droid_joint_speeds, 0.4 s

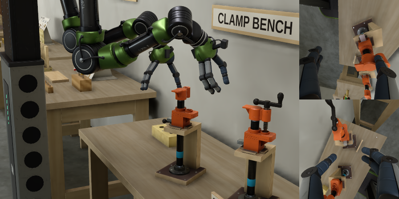R joints 52 -6 125 45 -87 100, 408 -494 415, 33 -27 -91, -84 -52 -15, 61, tips 0 -40 146, 12 38 147, -12 38 147. L joints -60 10 100 -23 -83 -116, 346 -210 350, -12 -25 -96, 99 2 -13, 126, tips 0 74 146, 12 -74 147, -12 -74 147. Torso joints 811. Base. Camera -356 -1674 736, 39 88 -26, 91 -41 0

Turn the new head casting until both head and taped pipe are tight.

[0.00, -0.01, 0.02, 0.00, 0.00, 0.00, 0.51, 0.000, 0.000, 0.000, 0.000, 0.000, 0.000, 0.000, 0.000, 0.000, 0.01, 0.04, -0.05, 0.00, 0.02, 0.00, 0.00, 0.000, 0.000, 0.000, 0.000, 0.000, 0.000, 0.000, 0.000, 0.000, 0.000, 0.000, 0.000, 0.000]
